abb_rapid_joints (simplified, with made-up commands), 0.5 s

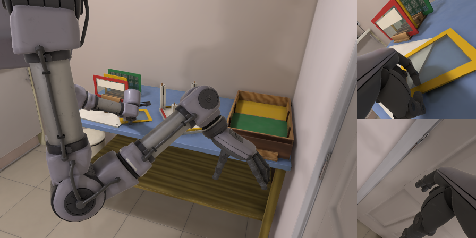R joints -5 12 127 158 92 -149, 420 -296 225, -2 -20 -98, 80 -59 11, 96, tips 15 -12 123, 26 105 124, 5 106 125, -16 106 122, -40 102 103. L joints -6 11 71 -35 -72 108, 322 489 8, -1 12 -99, 6 -99 -12, 6, tips 15 -29 109, 21 -54 111, 5 -45 64, -12 -42 57, -28 -39 52. Torso joints 706. Base. Camera 46 -731 673, 37 81 -46, 92 -40 4
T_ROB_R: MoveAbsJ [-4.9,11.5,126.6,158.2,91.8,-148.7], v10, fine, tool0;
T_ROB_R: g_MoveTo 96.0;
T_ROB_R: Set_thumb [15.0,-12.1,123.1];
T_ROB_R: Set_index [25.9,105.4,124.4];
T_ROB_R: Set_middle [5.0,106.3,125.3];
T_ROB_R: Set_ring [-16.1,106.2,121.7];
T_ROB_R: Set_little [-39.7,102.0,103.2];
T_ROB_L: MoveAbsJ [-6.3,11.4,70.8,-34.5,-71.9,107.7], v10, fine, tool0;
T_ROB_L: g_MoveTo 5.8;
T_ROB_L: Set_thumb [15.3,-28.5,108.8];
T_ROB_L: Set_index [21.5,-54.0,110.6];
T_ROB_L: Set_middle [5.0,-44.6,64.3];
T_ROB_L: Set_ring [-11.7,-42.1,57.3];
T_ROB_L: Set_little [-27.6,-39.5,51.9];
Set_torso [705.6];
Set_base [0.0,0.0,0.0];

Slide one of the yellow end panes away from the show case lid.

T_ROB_L: MoveAbsJ [-12.9,7.5,77.8,-40.5,-66.3,102.0], v100, fine, tool0;
T_ROB_L: g_MoveTo 0.0;
T_ROB_L: Set_thumb [16.2,-32.6,107.5];
T_ROB_L: Set_index [20.4,-48.0,106.6];
T_ROB_L: Set_middle [5.0,-44.6,64.2];
T_ROB_L: Set_ring [-11.4,-41.3,57.7];
T_ROB_L: Set_little [-27.4,-39.6,51.8];
